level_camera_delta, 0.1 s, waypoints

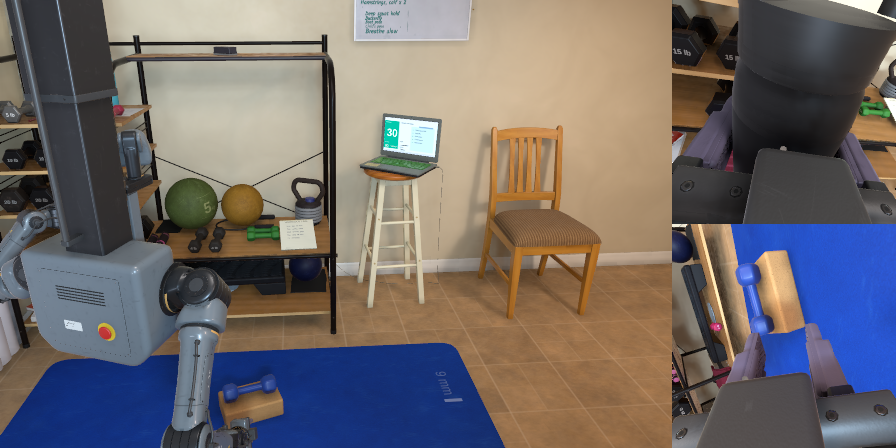R -281 1215 1294, 6 55 83, 13 82 -55, 41. L -911 631 1802, 2 14 99, 100 0 -2, 78. Base. Camera 1462, 0 37 93, 100 0 0

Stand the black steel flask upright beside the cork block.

R500500502501500501500 L522568484500499499490 B500500500
